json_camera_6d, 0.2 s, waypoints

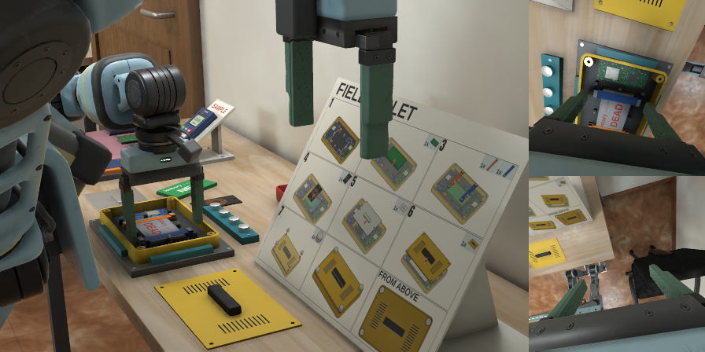R 58 -41 718, 3 95 30, 42 26 -87, 110. L -155 71 1356, 3 95 31, -90 16 -40, 97. Base. Camera 1283, -3 -95 -31
{"right": {"position": [0.058, -0.041, 0.718], "rotation": [0.905, -0.152, 0.397, 0.424, 0.258, -0.868], "gripper": 0.110}, "left": {"position": [-0.155, 0.071, 1.356], "rotation": [0.433, 0.266, -0.861, -0.901, 0.160, -0.404], "gripper": 0.097}, "base": [0.000, 0.000, 0.000]}

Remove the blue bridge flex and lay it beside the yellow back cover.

{"right": {"position": [0.059, -0.042, 0.718], "rotation": [0.904, -0.161, 0.395, 0.425, 0.263, -0.866], "gripper": 0.110}, "left": {"position": [-0.155, 0.080, 1.358], "rotation": [0.425, 0.270, -0.864, -0.905, 0.158, -0.396], "gripper": 0.097}, "base": [0.000, 0.000, 0.000]}
